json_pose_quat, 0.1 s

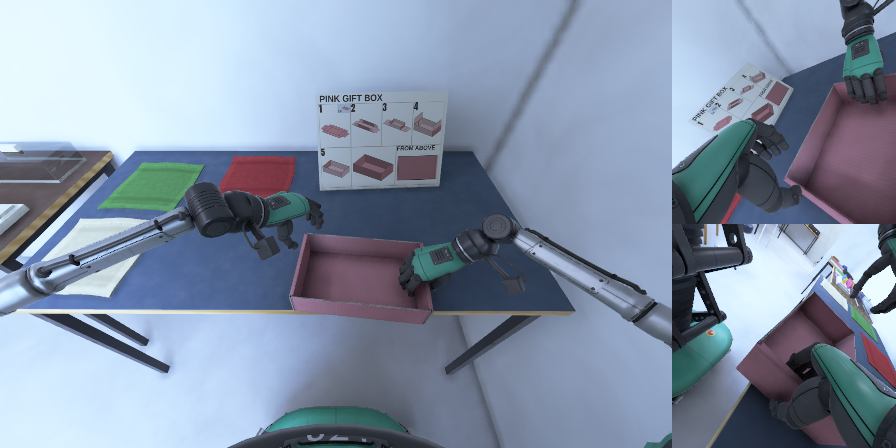R 394 -196 30, -1 5 -100, -8 100 5, 24, tips 15 27 124, 21 66 125, 4 67 125, -12 66 122, -28 69 109. L 463 66 154, 16 -17 -97, -69 68 -23, 51, tips 15 -14 124, 21 -80 125, 4 -80 125, -13 -80 122, -28 -82 109. Base. Head 0 44. Camera 111 0 576, 67 0 -74, 0 -100 0
{"right": {"position": [0.394, -0.196, 0.030], "rotation": [0.003, 0.040, -0.999, -0.024], "gripper": 0.024, "thumb": [0.015, 0.027, 0.124], "index": [0.021, 0.066, 0.125], "middle": [0.004, 0.067, 0.125], "ring": [-0.012, 0.066, 0.122], "little": [-0.028, 0.069, 0.109]}, "left": {"position": [0.463, 0.066, 0.154], "rotation": [0.041, -0.383, 0.916, -0.110], "gripper": 0.051, "thumb": [0.015, -0.014, 0.124], "index": [0.021, -0.080, 0.125], "middle": [0.004, -0.080, 0.125], "ring": [-0.013, -0.080, 0.122], "little": [-0.028, -0.082, 0.109]}, "base": [0.000, 0.000, 0.000], "head": [0.000, 0.769]}

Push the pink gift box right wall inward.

{"right": {"position": [0.395, -0.198, 0.031], "gripper": 0.016, "thumb": [0.015, 0.031, 0.124], "index": [0.021, 0.061, 0.125], "middle": [0.004, 0.063, 0.125], "ring": [-0.012, 0.061, 0.122], "little": [-0.028, 0.064, 0.109]}, "left": {"little": [-0.027, -0.082, 0.109]}, "head": [0.003, 0.767]}
